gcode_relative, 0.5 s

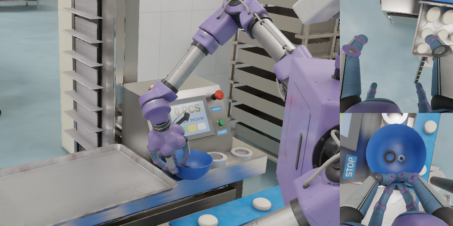R 381 -533 51, -26 -31 -91, -13 95 -29, 4, tips 0 -11 178, 11 -1 178, -1 12 178, -13 1 177. L 736 258 12, 0 0 -100, 0 -100 0, 195, tips 0 110 179, 110 0 179, 0 -110 179, -110 0 179. Camera 301 935 766, 7 -94 -33, -99 -9 5

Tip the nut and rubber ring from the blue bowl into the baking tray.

T1 G91 G1 X0.3 Y3.1 Z31.9 A0.0 B0.0 C0.0 S0.0
T1 M100 (thumb) 0.0 1.0 -0.6
T1 M100 (index) -2.4 0.3 -0.6
T1 M100 (middle) 0.6 -1.8 -0.3
T1 M100 (ring) 0.4 -2.1 0.5
